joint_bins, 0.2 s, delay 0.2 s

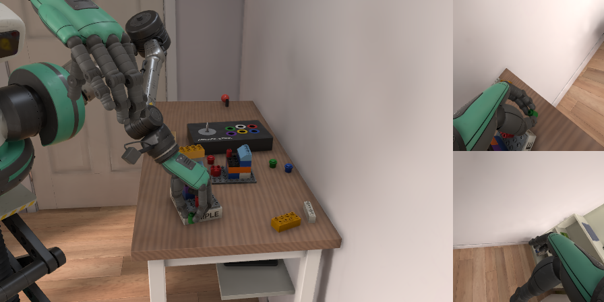R joints 141 16 -76 75 -95 103 -121, 536 -2 385, 0 0 -100, 100 0 0, 96, tips 15 -12 123, 21 106 124, 4 106 125, -13 107 122, -28 104 102. L joints -11 125 26 134 68 -61 94, 491 237 59, 0 0 -100, -95 -32 0, 8, tips 15 -36 125, 23 -60 126, 6 -57 126, -10 -43 56, -22 -41 51. Torso joints 133. Base. Camera 905 -315 537, -46 78 -43, 85 53 4

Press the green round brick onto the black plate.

128 128 128 128 128 128 128 255 128 128 128 128 128 128 128 128 128 128 128 128 128 128 128 152 97 110 107 147 135 51 0 128 126 127 128 129 128 128 129 128 128 128 128 128 128 128 128 128 128 128
